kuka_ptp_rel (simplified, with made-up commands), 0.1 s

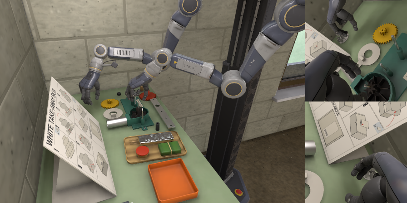R joints 49 28 -17 70 38 -75 -56, 510 -417 86, 0 1 -100, 94 35 0, 37, tips 15 21 124, 24 72 125, 7 73 125, -10 40 66, -22 39 59. L joints -63 30 7 74 -11 -67 12, 368 -239 118, 0 0 -100, -71 70 0, 37, tips 15 -21 124, 24 -73 126, 7 -72 125, -10 -40 66, -22 -40 59. Torso joints 689. Base. Camera 886 432 601, -58 -64 -51, -74 67 1

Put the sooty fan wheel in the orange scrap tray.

R: PTP_REL {A1 0.02, A2 0.00, A3 -0.09, A4 0.15, A5 -0.25, A6 -0.04, A7 -0.02}
R: GRIP(37.0)
L: GRIP(36.9)
